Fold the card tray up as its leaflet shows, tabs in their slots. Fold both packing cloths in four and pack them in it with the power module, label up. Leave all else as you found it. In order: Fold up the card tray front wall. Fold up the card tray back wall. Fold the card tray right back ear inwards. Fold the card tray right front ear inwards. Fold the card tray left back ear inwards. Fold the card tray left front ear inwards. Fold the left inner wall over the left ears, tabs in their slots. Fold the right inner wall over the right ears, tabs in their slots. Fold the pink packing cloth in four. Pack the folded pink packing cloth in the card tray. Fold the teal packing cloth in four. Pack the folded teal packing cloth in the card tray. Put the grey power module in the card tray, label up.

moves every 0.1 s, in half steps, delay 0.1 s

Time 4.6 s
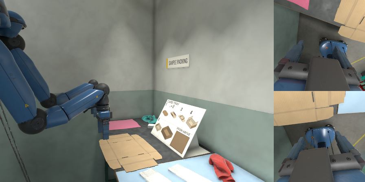C505 R457578450500600500543500410094e405542394 L420575550500600500543500410094e365538496

hold
B501501500
B505502499
L500500500 B511505498
B516507497
B521509496
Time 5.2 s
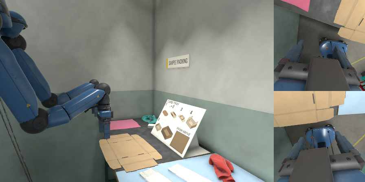C505 R459577452500600500543500410094e406542396 L422575552500600500543500410094e366538498

B525511496
B528513495
B530514495
B532514494
B534515494
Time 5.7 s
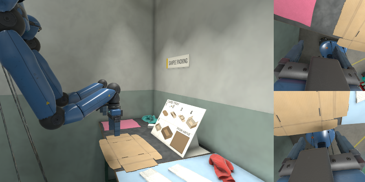C505 R471578463500600500541500409094e416542407 L436575563500600500541500409094e378538509

B534515494
B533515495
B531514495
B529513495
B526511495
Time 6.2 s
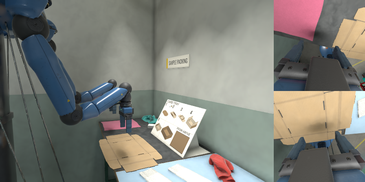C505 R487578477500600500539500408094e432541423 L454576578500600500539500408094e396538526

B523510496
B519508496
B514506497
B508504499
B503502500
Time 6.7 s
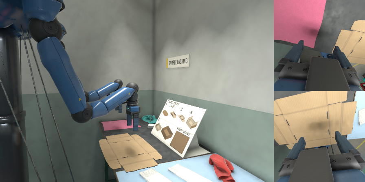C505 R494578482500600500538500408094e438541429 L462576584500600500538500407094e404538533

R495496497
hold
hold
hold
hold
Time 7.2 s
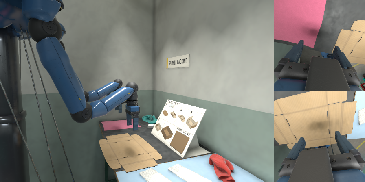C505 R493577482500600500538500408094e438542430 L462575583500600500538500407094e404538533

hold
hold
hold
hold
hold
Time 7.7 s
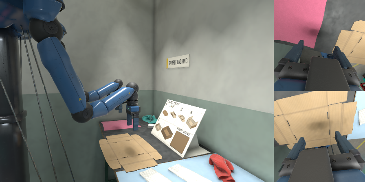C505 R494577482500600500538500408094e438542430 L462575584500600500538500407094e404538533

R500510500e500510500 L500510500e500510500
R500526500e500526500 L500526500e500526500
R500538500e500538500 L500538500e500538500
R500540500e500540500 L500540500e500540500
R500532500e502536501 L500534500e502536501
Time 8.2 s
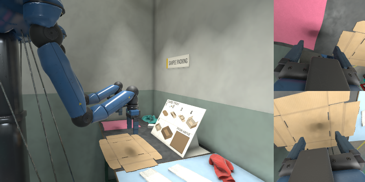C505 R494584482500600500538500408094e438546430 L462582584500600500538500407094e404543533

R500518500e502522501 L500518500e502522501
hold
hold
hold
hold
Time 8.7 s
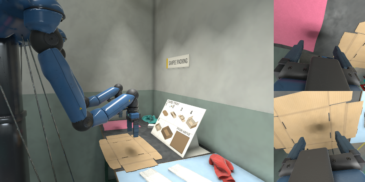C505 R494587483500600500538500408094e439551430 L462585584500600500538500407094e404548533

R498502499500498500497 L499502494500502500500
R499506502504486498500 L493506474504514498500
R497510505508476496495 L488508453509524497500
R495512504509470497500 L485508442512530496500
R493512503509470497497 L487508441511530495500
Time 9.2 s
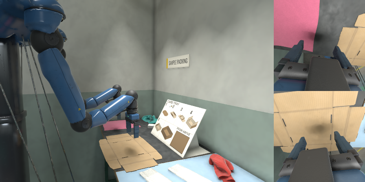C505 R493590483501600504552503415089e437552428 L460587575502600506523505403094e398552525

R495510504509470497500 L485510442511530495500
R496512507509470497500 L487512443511530495500
R497512508508470496500 L487512443509530497500
R497512505508470496495 L487512443509530497500
R495512504509470497500 L487510441511530495500
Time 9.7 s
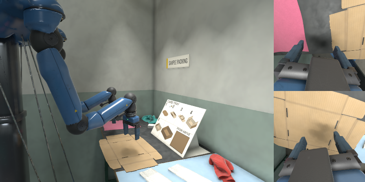C505 R492593485502599512573507432081e434554425 L457590561509599513497514401094e388556515

R495512504509470497497 L487510441511530495500
R494512506509470497500 L487510441509532497500
R494512506509470497500 L488510442509532497500
R494512506508470496500 L488512442509530494500
R494512506508470496495 L488512442509530494500
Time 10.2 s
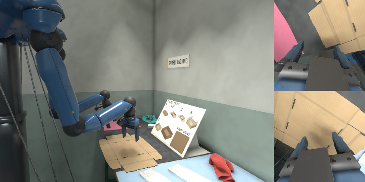C505 R490596486500597522591509459078e431555422 L453593543519596520466525409094e369557505

R496512507511470495500 L488510442511530495500
R495512504509470497500 L487510441511530495500
R495512504509470497500 L487510441509530497500
R494512506509470497495 L488510442509530497500
R494512506508470496500 L488510442511530495500
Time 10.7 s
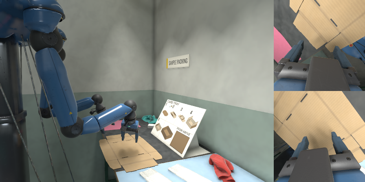C505 R489600488496595531599508489068e430555420 L449596526529593523443536426094e354555505

R492512504508470496497 L487510441509530494500
R492510504509470497500 L487510441508530496500
R495510504509470497500 L488510439509530497500
R495512504509470497500 L488510439511530495500
R494512506509470497495 L488510439511532495500
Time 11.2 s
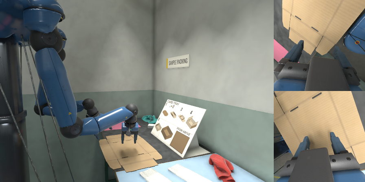C505 R487603489489592537598504519065e430555419 L446598509540589522427545449094e344552513

R494512506508470496500 L489510440509532497500
R495512504508472496500 L492512444508528496500
R497514501506482499500 L500518464504516498500
R497518501503494499500 L513526484
R498520499 L521528494500502500500
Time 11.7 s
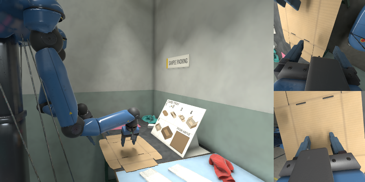C505 R486607490484591539593500538060e431555419 L445603498546587519420550467094e346552520

R500520500 L521528497
R500520500 L521528497
R500518500 L519528496
R500510500 L519528496
L519526496
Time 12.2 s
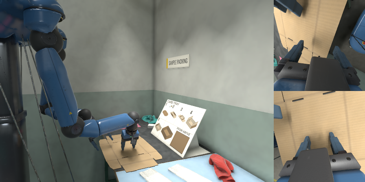C505 R486612490484591539593500538060e431555419 L451611497546587519420550468094e350554517

L511514498
L503504499
hold
hold
R500502500
R500506500
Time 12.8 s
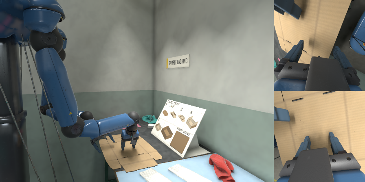C505 R486612490484591539593500538060e431555419 L453613497546587519420550468094e352554516

R500508500
R500506500
hold
hold
L508496503
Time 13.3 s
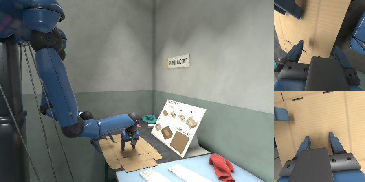C505 R486613490484591539593500538060e432555419 L453613497546587519420550468094e352554516

L511490505
L509482504
L506474502
L506472502
L509472504
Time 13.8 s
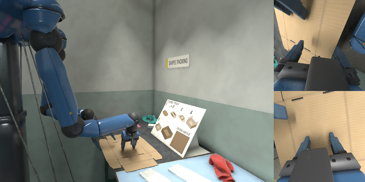C505 R486613490484591539593500538060e432555419 L454609497546587518419550468094e353555515

L512470503
L515470503
R497508498 L518472505
L522472507
L524474507
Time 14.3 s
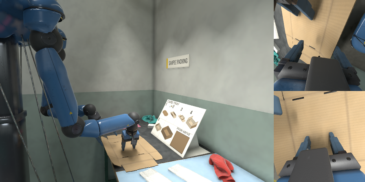C505 R487613490484591539593500538059e432555420 L458601499546587519419549468094e355555513

L526478508
L528482509
L528484509
L529486510
L529490510
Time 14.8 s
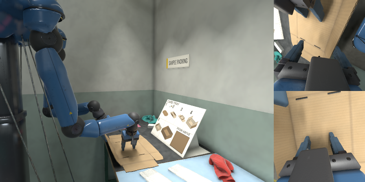C505 R486613490484591539593500538059e432555420 L464597501546587519419549468094e360556510

L529496510
L528500509
L528500509
L523502508
L517502504
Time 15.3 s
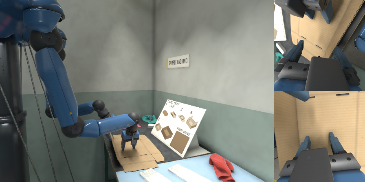C505 R486613490484591539593500538060e432555420 L470597504546587519419549468094e365557509

hold
hold
hold
L495508497499502497487
L486518493499508497474
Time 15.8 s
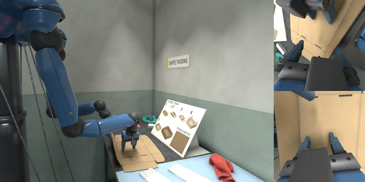C505 R486613490484591539593500538060e432555420 L470598504546587518419550469094e365557509

L481524492501510496500
L481524492501510496461
L479524491499510497500
L481524492501510498462
L481524492501510498500
